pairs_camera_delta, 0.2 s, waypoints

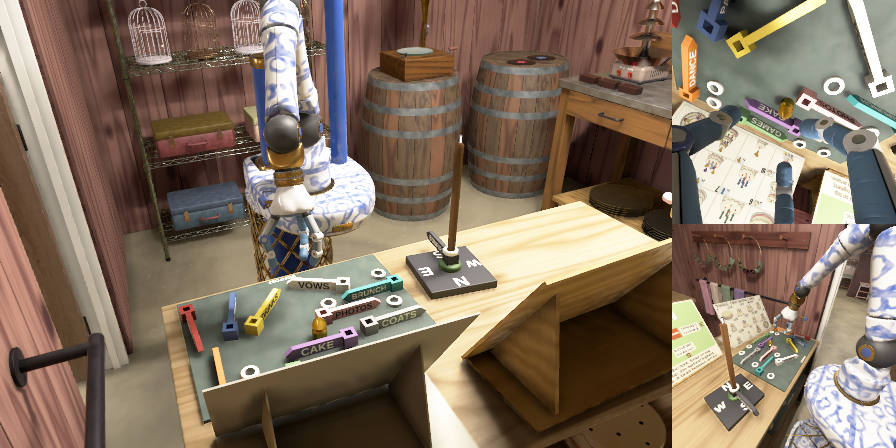R -75 67 1057, 12 98 16, 95 -16 28, 64, tips 0 -54 146, 22 13 146, -34 20 147. Base. Camera 731, -4 -88 -48

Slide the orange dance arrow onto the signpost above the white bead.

position x=-37 y=+30 z=-30 rotation rx=+0.6 ry=-1.3 rz=+0.2 grip=-1 thumb thumb_x=+0 thumb_y=+0 thumb_z=+0 index index_x=+1 index_y=+0 index_z=+0 middle middle_x=+0 middle_y=+0 middle_z=+0 | base forward=+0 left=+0 turn_left=+0.0
